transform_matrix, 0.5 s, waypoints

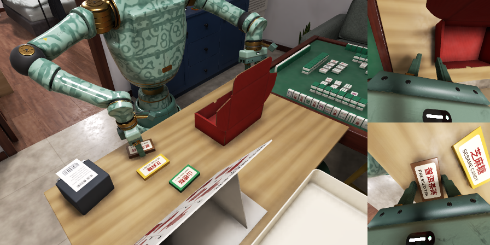R 403 -353 796, 6 13 -99, 93 -36 1, 64. L 520 165 911, 20 -15 -97, -24 -97 10, 36. Base. Camera 995 -633 1442, -58 49 -65, 68 73 -5
right matrix: 0.359 0.931 0.057 0.403 0.922 -0.364 0.132 -0.353 0.144 0.005 -0.990 0.796; gripper: 0.064
left matrix: 0.950 -0.240 0.202 0.520 -0.212 -0.966 -0.147 0.165 0.231 0.097 -0.968 0.911; gripper: 0.036
base: 0.000 0.000 0.000

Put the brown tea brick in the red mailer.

right matrix: 0.360 0.931 0.063 0.403 0.921 -0.365 0.133 -0.353 0.147 0.010 -0.989 0.796; gripper: 0.055
left matrix: 0.950 -0.239 0.203 0.520 -0.212 -0.966 -0.147 0.165 0.231 0.096 -0.968 0.911
